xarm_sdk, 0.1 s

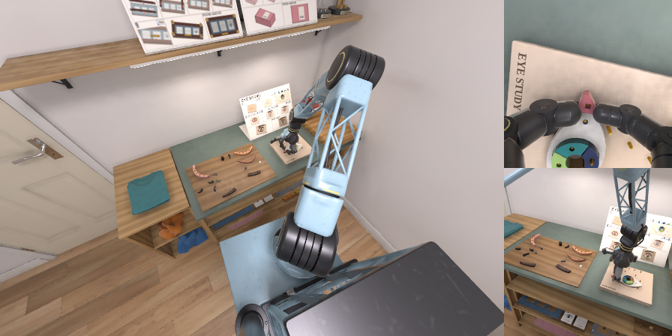R 659 -322 36, 0 11 -99, 96 29 3, 11, tips 0 -19 158, 30 113 166, 0 15 160, -30 113 166. Camera 9 177 905, 55 -21 -81, -36 -93 0
arm.set_servo_cartesian([659.0, -322.0, 35.7, 178.1, -5.8, 107.0])
arm.set_gripper_position(61)
arm.move_thumb(0.0, -19.1, 157.9)
arm.move_index(30.3, 112.7, 165.8)
arm.move_middle(0.0, 15.2, 160.1)
arm.move_ring(-30.3, 112.8, 166.3)

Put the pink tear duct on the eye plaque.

arm.set_servo_cartesian([659.0, -322.4, 35.7, 178.1, -5.8, 106.9])
arm.set_gripper_position(56)
arm.move_thumb(0.0, -19.6, 158.4)
arm.move_index(30.3, 112.9, 165.7)
arm.move_ring(-30.3, 113.1, 166.2)
